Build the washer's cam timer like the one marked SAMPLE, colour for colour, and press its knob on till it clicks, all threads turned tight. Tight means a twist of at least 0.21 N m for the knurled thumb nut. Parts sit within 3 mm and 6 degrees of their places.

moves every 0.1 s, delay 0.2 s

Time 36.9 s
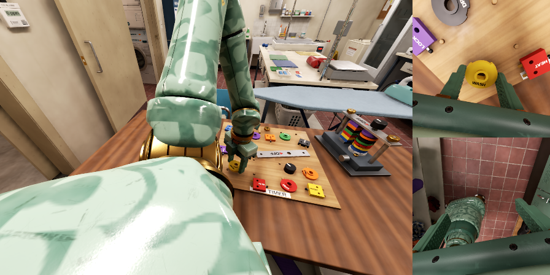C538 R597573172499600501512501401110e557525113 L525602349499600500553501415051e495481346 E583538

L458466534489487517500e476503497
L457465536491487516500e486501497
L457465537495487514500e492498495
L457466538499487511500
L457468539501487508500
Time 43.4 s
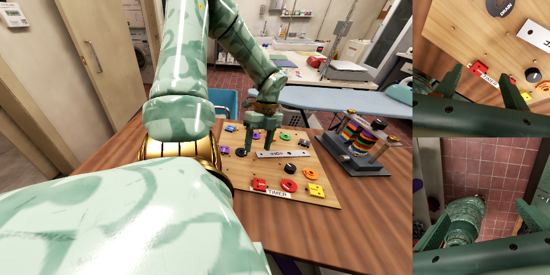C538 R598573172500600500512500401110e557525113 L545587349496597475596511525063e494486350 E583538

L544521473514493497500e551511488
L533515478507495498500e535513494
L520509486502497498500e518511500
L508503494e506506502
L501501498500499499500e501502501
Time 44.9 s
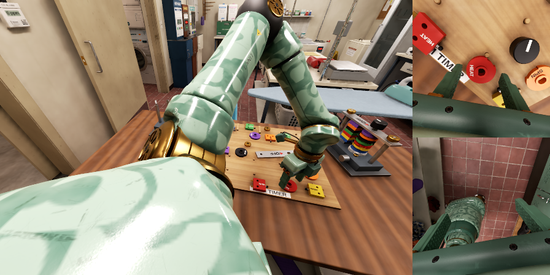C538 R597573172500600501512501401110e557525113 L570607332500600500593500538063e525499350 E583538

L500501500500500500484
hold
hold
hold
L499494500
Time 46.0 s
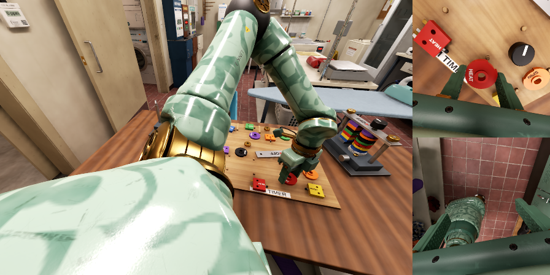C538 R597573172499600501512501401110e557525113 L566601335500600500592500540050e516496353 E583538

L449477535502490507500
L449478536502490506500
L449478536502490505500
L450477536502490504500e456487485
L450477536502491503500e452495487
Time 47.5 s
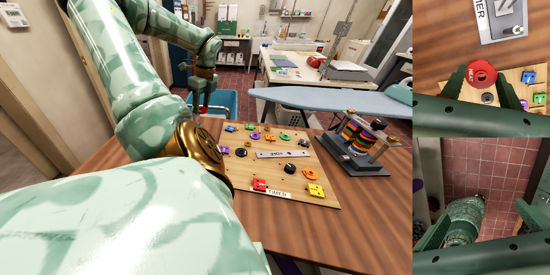C538 R598573172500600501512501401110e557525113 L490567389490599501560505580050e449490338 E583538

L449501539501490495500
L449502538501490495500
L456502533501492496500
L468501524501494498500
L481499514
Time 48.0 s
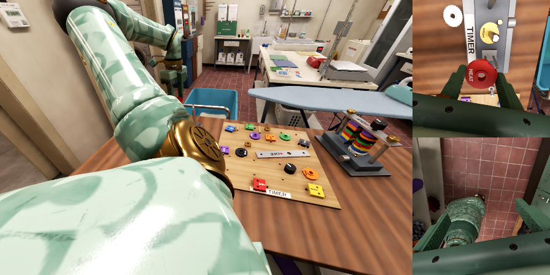C538 R598573172499600501512501401110e557525113 L464566408499600500544501590050e445497341 E583538

L491499506
L497499501500499501500
hold
hold
L499503501e497505501
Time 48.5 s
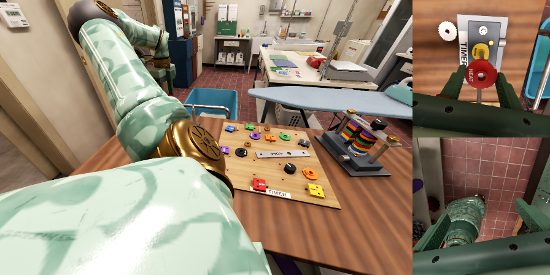C538 R598573172500600501512501401110e557525113 L455567415500600501539499592050e446501344 E583538

L499507501
L499511501
L499513500501500502500
L499517500503500508500
L498523500506500514500
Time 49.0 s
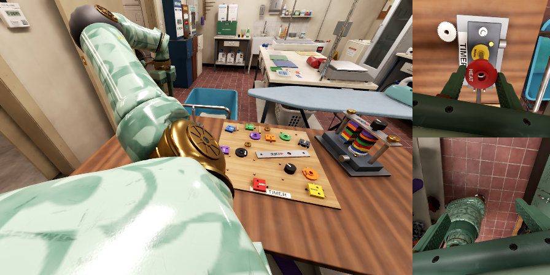C538 R598573172500600501512501401110e558525113 L454570415500600500539500592050e445503345 E583538

L498526500508500518500
L498527501509500519500
L498528501509501519500
L498528500508501517500
L499523500504500510500e511506510
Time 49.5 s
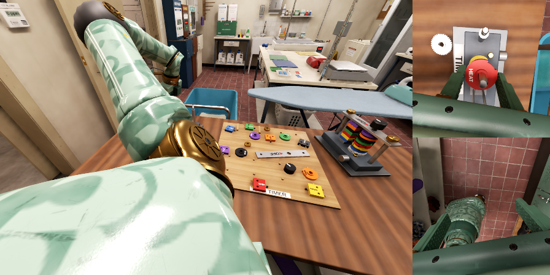C538 R598573172499600501512501401110e557525113 L454581415475596511539500592050e448501346 E583538

L499517500501499503500
L499509500
hold
hold
hold
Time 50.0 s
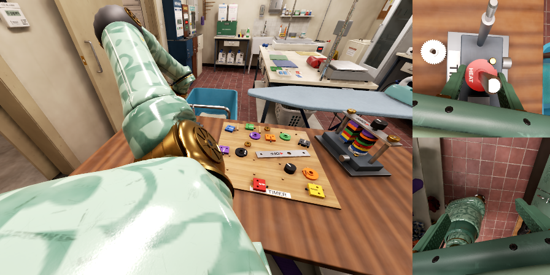C538 R597573172500600501512501401110e557525113 L454592415460590518539499592050e453502350 E583538

L499499500500500500510
hold
L499500500
hold
L500494500
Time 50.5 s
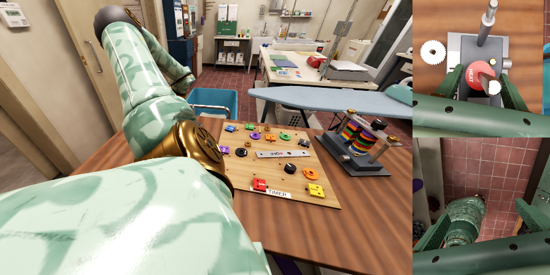C538 R598573172500600501512501401110e557525113 L454592416460590518540499592060e453502350 E583538

L500484500499500499500
L500469499497500493500
L500454499492500482500
L505446499489500474500e481498485
L516446498488500472500e489502493
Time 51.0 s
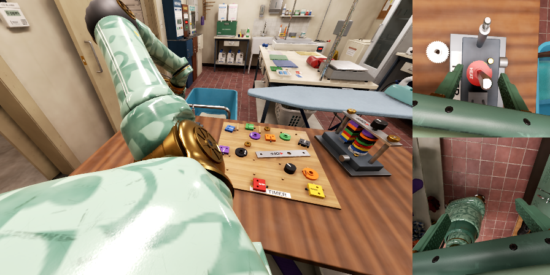C538 R597573172499600500512501401110e557525113 L454583415466593515539500592060e452499348 E583538

L533459496490500475500
L553479494493500480500
L565494493496500484500
L569498492497501485500
L569498491497501486500
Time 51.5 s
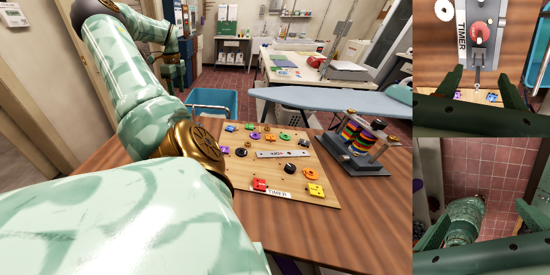C538 R597573172500600501512501401110e557525113 L470563414508600499539498592060e448499344 E583538

L568499491497500487500e507512513
L567502491498500490500e510513515
L567507492499500492500e515513517
L565513492499500494500e521514519
L563518492499500496500e524517520
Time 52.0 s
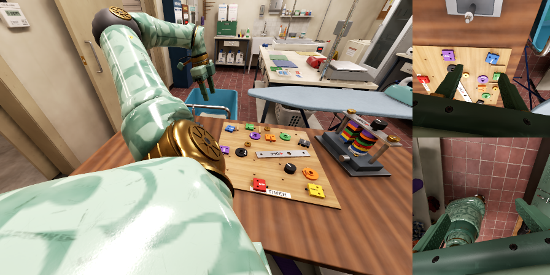C538 R598573172500600500512501401110e558525113 L505563410528596495539493592060e452503350 E583538

L562522492499500497500
L561525492499501497500
L561526492
L560527493499500499500
L559526493499500500500
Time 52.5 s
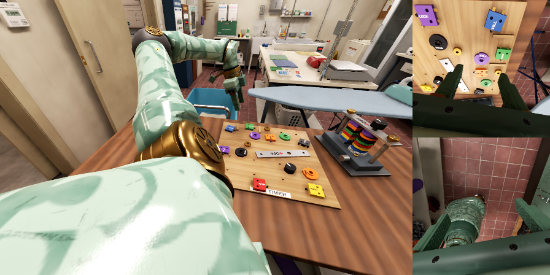C538 R597573172500600500512501401110e557525113 L538573406534594493540493591060e465512361 E583538

L557526492500500502500
L552525493501500504500
L548525495500500505500e556574501
L547524496500499506500
L554521492501500507500
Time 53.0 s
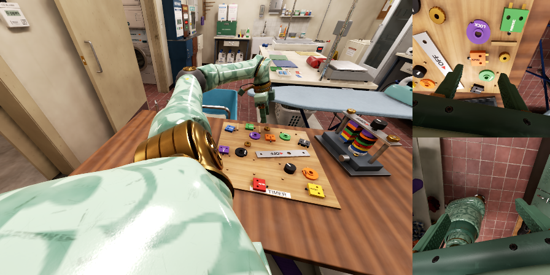C538 R597573172500600500512501401110e557525113 L567586403530595491541496591060e487535369 E583538

L555523491501500509500
L546518492502501507500
L533512494
L517506498502500500500e522494490
hold
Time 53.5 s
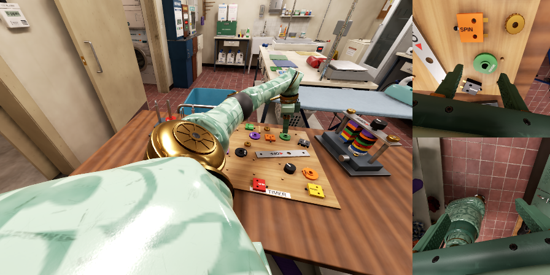C538 R597573172499600500512501401110e557525113 L591598400518598491541501591060e522550361 E583538

hold
hold
L499502503500503499500
L498506504500505499500
L498516503500504499500
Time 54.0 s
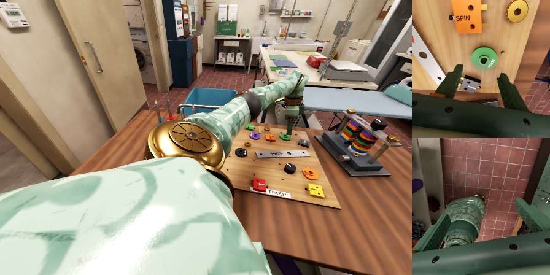C538 R598573172499600501512501401110e557525113 L594599400519598492541500591060e528549358 E583538

L499524501500502500500
L499522501
L499514500
L499507500
L500503500500500500487
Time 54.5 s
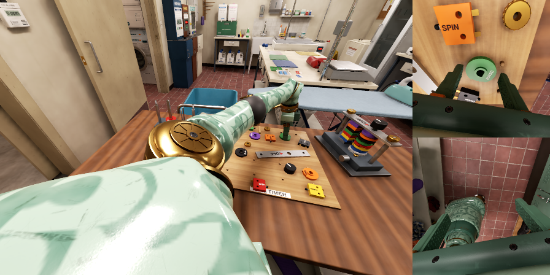C538 R598573172499600501512501401110e557525113 L593608401519598490546500589060e531551356 E583538

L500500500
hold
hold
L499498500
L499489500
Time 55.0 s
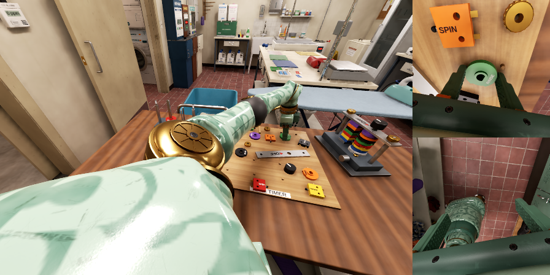C538 R598573172499600501512501401110e557525113 L593610401519598490546500589050e532551355 E583538

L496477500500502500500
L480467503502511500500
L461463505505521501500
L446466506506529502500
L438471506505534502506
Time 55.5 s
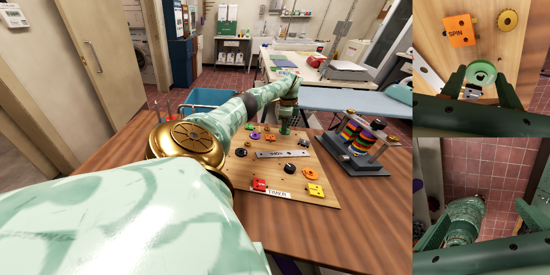C538 R598573172499600501512501401110e557525113 L588599402517598491555498584051e526550359 E583538

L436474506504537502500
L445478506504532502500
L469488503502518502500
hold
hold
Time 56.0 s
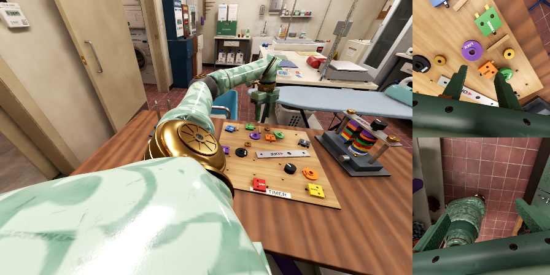C538 R598573172500600501512501401110e558525113 L560586405510599494591493541047e496541369 E583538

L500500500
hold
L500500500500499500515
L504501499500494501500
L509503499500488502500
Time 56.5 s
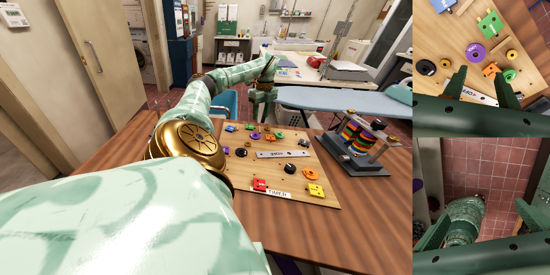C538 R598573172500600501512501401110e558525113 L559586405509599493592495540047e495540369 E583538

L516507498500478504500
L523510497500470505500
L527511497501465506500
L527511497502463506500
L527511497503463505500
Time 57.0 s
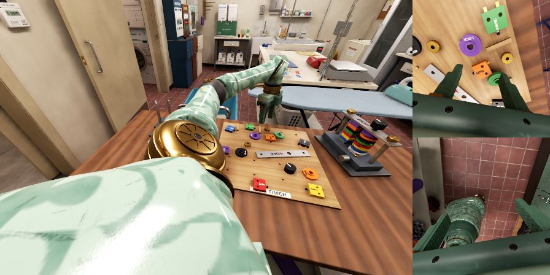C538 R598573172500600500512501401110e557525113 L567589404505600495572500570062e502543368 E583538

L526511497503463505500e535500488
L526510497503464504500e535496486
L524508498504467503500e534492486
L518506498503475502500
L511503500502484501500
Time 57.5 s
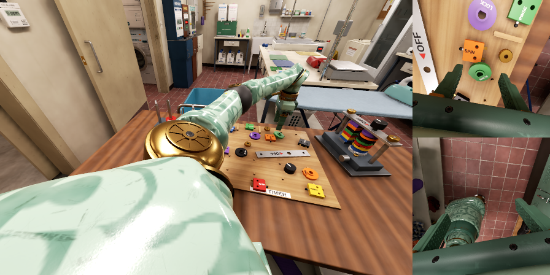C538 R598573172500600500512501401110e557525113 L581595403497600500513501599062e521545362 E583538

L504502500501492501500
L501500500
hold
hold
L500505500
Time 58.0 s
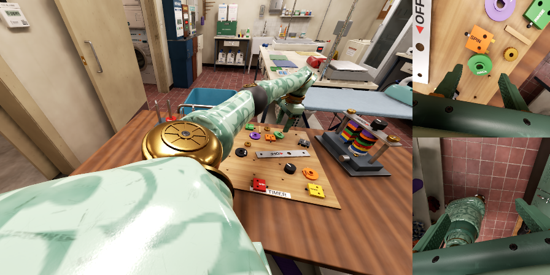C538 R598573172500600501512501401110e557525113 L585597402495600501492498600062e531543357 E583538

L500511500500501499500
L500519499
L500525499
L500522499
L500515500
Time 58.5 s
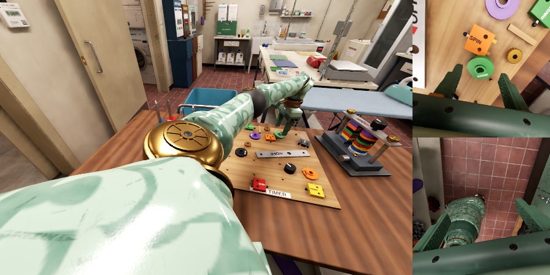C538 R598573172500600501512501401110e557525113 L585603402496600501493498600062e531546357 E583538

L499507500
L500502500500500500485
L500500500
hold
hold
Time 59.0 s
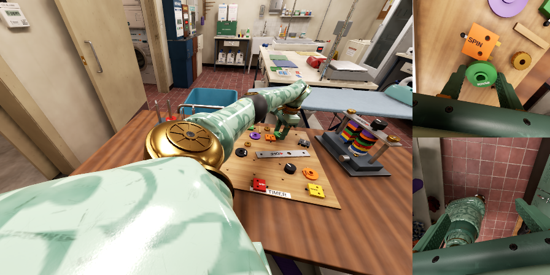C538 R598573172500600501512501401110e557525113 L586608402496600501493498600050e532549356 E583538

L499498500
L499490500
L497479501500502500500
L483468502499510500500
L465462504498518501500
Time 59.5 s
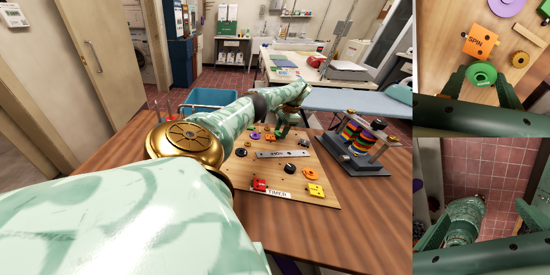C538 R598573172499600501512501401110e557525113 L585606402496600502493498600050e531548356 E583538

L449465506496526501500
L442470506495530501500
L439474506495532501500
L439474506495532501500
L438474506495533501500
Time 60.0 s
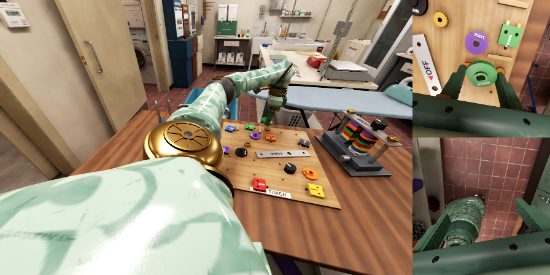C538 R598573172499600501512501401110e557525113 L564589405495600500533502594050e509541367 E583538

L438474506495533501500
L439474507495532501500
L439474507494532501500
L438475507494533500500
L437477507494533499500e460475489
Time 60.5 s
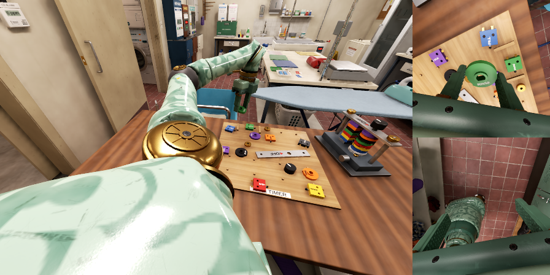C538 R598573172499600501512501401110e557525113 L532576408492600495580509560050e482534369 E583538

L437481507494533499500e462468485
L437484507495533499500e466472484
L436491507494533498500e468480483
L435497507494533498500e472485484
L434500508494532498500e476487484
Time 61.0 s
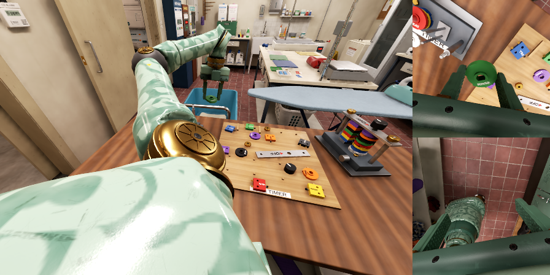C538 R597573172499600501512501401110e557525113 L500566411490599491599511503050e461522362 E583538

L435501507494532498500e480489486
L436502507494531498500e485490488
L439502507494530498500e490493491
L452501506496523498500
L468500504497516499500
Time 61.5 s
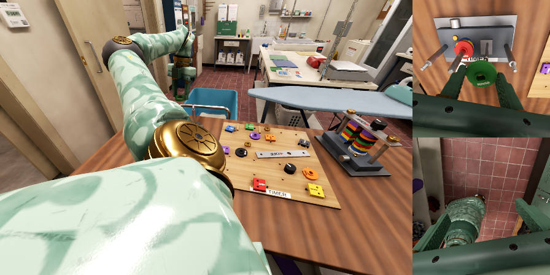C538 R598573172500600501512501401110e558525113 L466567414487598486585504448050e449516354 E583538

L485500501
L496500500499503500500
hold
hold
L501503500501500500500
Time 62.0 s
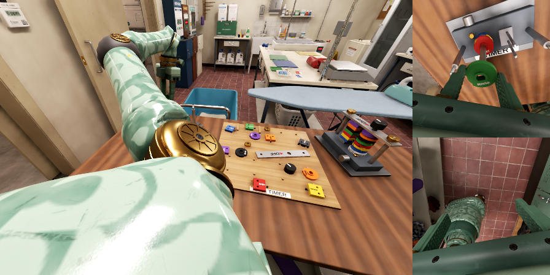C538 R598573172499600501512501401110e557525113 L454567415486598485573500432050e448514353 E583538

L501507500
L501510500
L501512500
L500520500
L500529500
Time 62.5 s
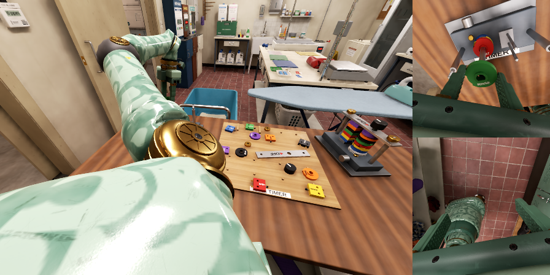C538 R598573172500600501512501401110e557525113 L455570415486598486573500432050e447516353 E583538

L500534500
L500535500e496521502
L500527500e497518501
L500517500
L500507500
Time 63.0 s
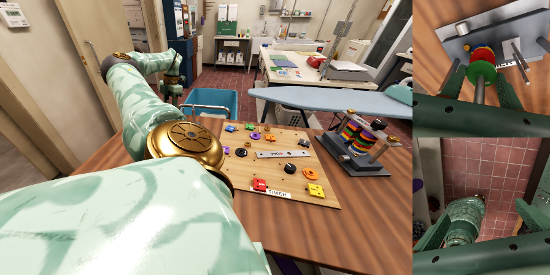C538 R598573172499600501512501401110e557525113 L454586415486598485573500432050e445524354 E583538

L500502500
hold
hold
L500500500500500500510
hold
hold
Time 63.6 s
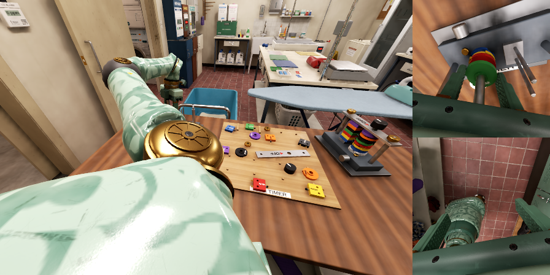C538 R597573172500600501512501401110e557525113 L454589415486598486573500432050e445527354 E583538

L500499500
L500494500
L500485500
L499470499
L499454499
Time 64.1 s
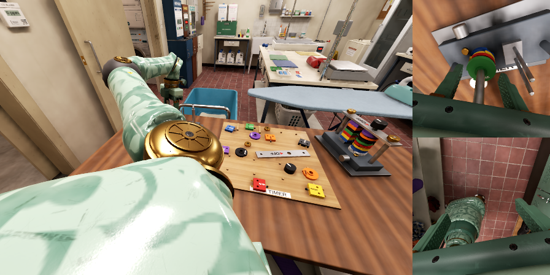C538 R597573172500600501512501401110e557525113 L455588415486598486573500432060e445526354 E583538

L505448496500499500500e503474494
L517452490501497500500
L532466483502495499500
L545483476503494499500
L553494471503493498500
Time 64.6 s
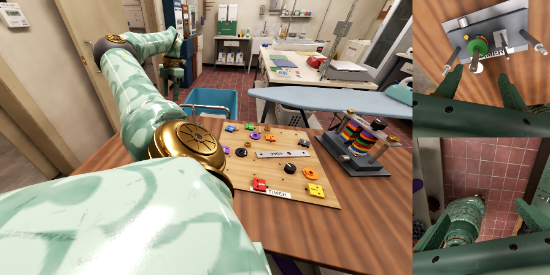C538 R598573172500600500512500401110e558525113 L459565413486598487575502434060e446515352 E583538

L556498469503492498500e496509501
L556500469502491498500e500513505
L557502469502491498500e505515509
L556508470503491498500e509519512
L554517471503491497500e512524515
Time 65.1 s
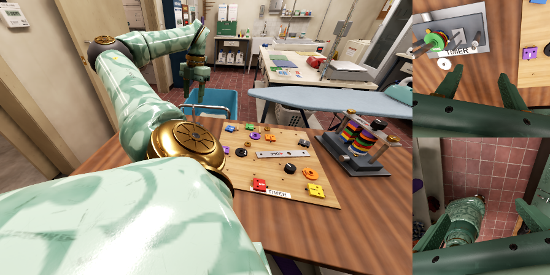C538 R598573172500600500512501401110e558525113 L487563398490599491583503445060e444515350 E583538

L550527473503491497500e513528515
L546535476503491497500e516528515
L544541477503492497500e518527514
L542542477502492497500e520524513
L540543478502492497500e522520512
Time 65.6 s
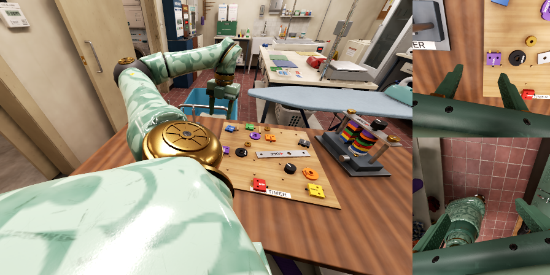C538 R598573172500600501512501401110e558525113 L514576385495600496591503459060e450527357 E583538

L539542479503492497500e523516511
L534536482502493498500
L524526487502495498500
L514515492501497498500
hold
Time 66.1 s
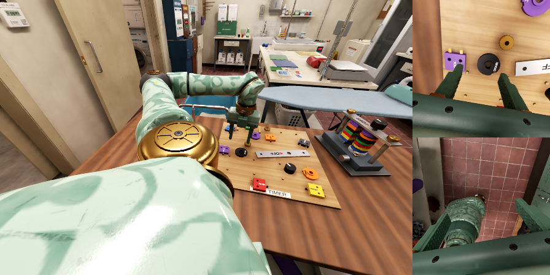C538 R597573172500600501512501401110e557525113 L533596375499600499596501472060e462536364 E583538

L501501499
hold
hold
L499504499500501500500
L500510499500502500500
L500519499500502500500
